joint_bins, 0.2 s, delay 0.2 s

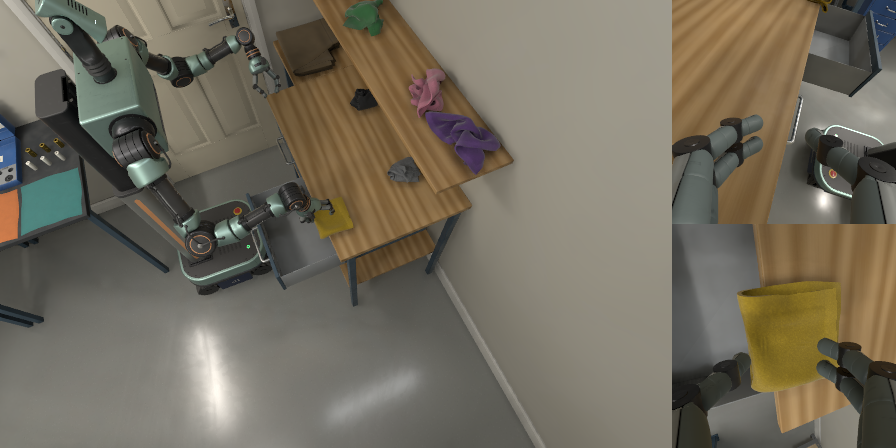R joints 6 39 98 42 -82 4, 523 -413 869, 34 7 -94, 94 0 35, 63, tips 0 -41 146, 12 40 147, -12 39 146. L joints 17 25 87 71 -95 24, 522 222 910, 10 -72 -68, -96 -24 12, 40, tips 0 29 145, 12 -28 146, -12 -28 146. Torso joints 742. Base. Camera 417 -1085 2148, 10 43 -90, 93 -35 -6

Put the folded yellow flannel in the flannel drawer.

96 148 143 125 176 148 127 128 128 128 128 128 128 128 128 128 128 128 128 128 128 128 80 128 128 128 128 128 128 128 128 128 128 128 128 128
